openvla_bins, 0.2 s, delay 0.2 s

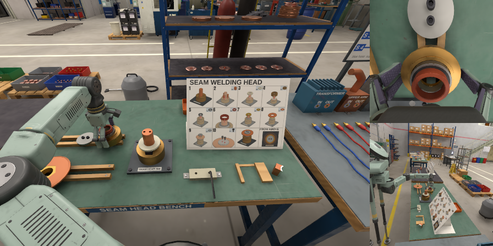R -343 59 713, 0 76 64, -4 -64 76, 120. Base. Head -4 40. Camera 538, 0 -77 -64

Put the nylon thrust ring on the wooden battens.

132 101 103 128 128 128 255 128 128 128 128 128
